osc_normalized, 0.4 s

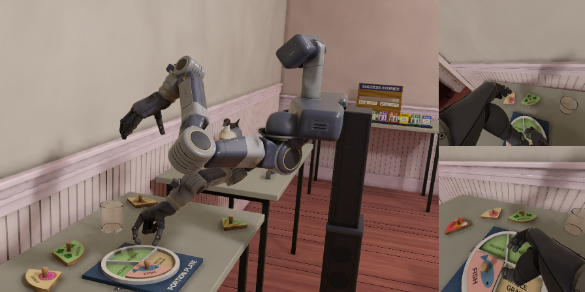R 471 242 90, -6 57 -82, 100 4 -5, 40, tips 15 19 125, 24 74 126, 6 74 125, -10 41 64, -22 40 57. L 494 231 435, 20 -27 -94, -80 -60 0, 96, tips 15 12 123, 21 -106 124, 4 -106 125, -13 -107 122, -28 -104 102. Base. Camera -116 1493 716, 27 -94 -22, -95 -29 5

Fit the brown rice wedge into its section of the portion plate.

[0.261, -0.510, 0.000, 0.006, -0.011, -0.181, 0.18, -0.001, 0.007, 0.000, 0.000, 0.000, 0.000, 0.000, 0.000, 0.000, -0.003, -0.006, 0.012, 0.005, -0.001, 0.010, 0.000, 0.000, 0.000, 0.000, 0.000, 0.000, -1.00, 0.000, 0.000, 0.000, 0.000, 0.000, 0.000, 0.000, 0.000, 0.000, 0.000, 0.000, 0.000, 0.000, 0.000, 0.000, 0.000, 0.000, 0.000]
